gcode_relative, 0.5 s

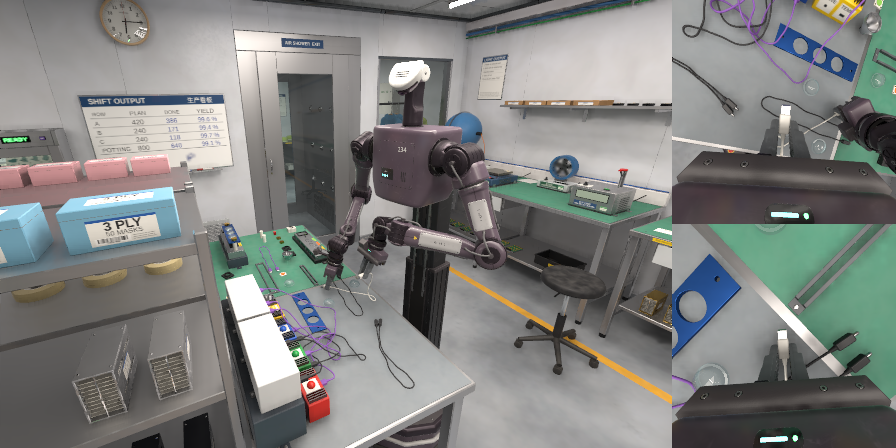R 290 -220 17, 15 -19 -97, -78 -63 0, 14. L 270 -11 163, 28 -20 -94, 0 -98 21, 14. Base. Camera 997 784 790, -56 -74 -36, -79 61 -2

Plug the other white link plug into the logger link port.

T1 G91 G1 X6.4 Y3.5 Z82.6 A0.9 B-1.6 C8.6 S0.0
T2 G91 G1 X66.7 Y54.5 Z18.8 A6.6 B-4.4 C-9.8 S0.0
